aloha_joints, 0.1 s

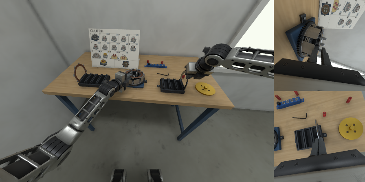R joints 94 60 -102 102 65 -63 56, 546 -303 977, 51 -6 -86, -10 -100 1, 1. L joints 23 15 -32 93 17 -30 98, 601 49 935, 85 -46 -26, 23 -12 97, 13. Torso joints 438. Base. Head 0 47. Camera 119 0 1311, 68 0 -73, 0 -100 0
[0.406, 0.261, -0.550, 1.624, 0.297, -0.527, 1.712, 0.12, 1.642, 1.039, -1.778, 1.786, 1.128, -1.094, 0.983, 0.01, 0.438, 0.000, 0.000, 0.000, 0.002, 0.821]

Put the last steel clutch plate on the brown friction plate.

[0.391, 0.274, -0.544, 1.656, 0.299, -0.543, 1.715, 0.12, 1.663, 1.044, -1.762, 1.795, 1.148, -1.121, 0.971, 0.00, 0.438, 0.000, 0.000, 0.000, 0.002, 0.820]
